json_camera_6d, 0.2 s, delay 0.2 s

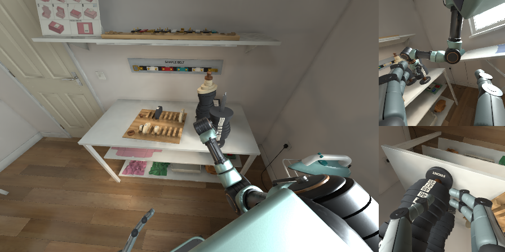R 130 70 802, 29 29 91, -93 33 19, 29, tips 0 -24 145, 12 22 146, -12 22 147. L -79 320 353, 82 -43 37, 54 80 -27, 126, tips 0 75 145, 12 -74 147, -12 -74 147. Base. Head -26 43. Camera 784, 0 -73 -68
{"right": {"position": [0.130, 0.070, 0.802], "rotation": [0.240, 0.899, -0.366, -0.926, 0.325, 0.193], "gripper": 0.029, "thumb": [0.000, -0.024, 0.145], "index": [0.012, 0.022, 0.146], "middle": [-0.012, 0.022, 0.147]}, "left": {"position": [-0.079, 0.320, 0.353], "rotation": [0.183, -0.424, -0.887, 0.536, 0.800, -0.272], "gripper": 0.126, "thumb": [0.000, 0.075, 0.145], "index": [0.012, -0.074, 0.147], "middle": [-0.012, -0.074, 0.147]}, "base": [0.000, 0.000, 0.000], "head": [-0.451, 0.752]}

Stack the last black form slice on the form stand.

{"right": {"position": [0.076, 0.066, 0.820], "rotation": [0.051, 0.849, -0.526, -0.985, 0.129, 0.112], "gripper": 0.028, "thumb": [0.000, -0.024, 0.145], "index": [0.012, 0.022, 0.146], "middle": [-0.012, 0.022, 0.147]}, "left": {"position": [-0.079, 0.320, 0.353], "rotation": [0.183, -0.424, -0.887, 0.535, 0.800, -0.272], "gripper": 0.126, "thumb": [0.000, 0.075, 0.145], "index": [0.012, -0.074, 0.147], "middle": [-0.012, -0.074, 0.147]}, "base": [0.000, 0.000, 0.000], "head": [-0.450, 0.752]}
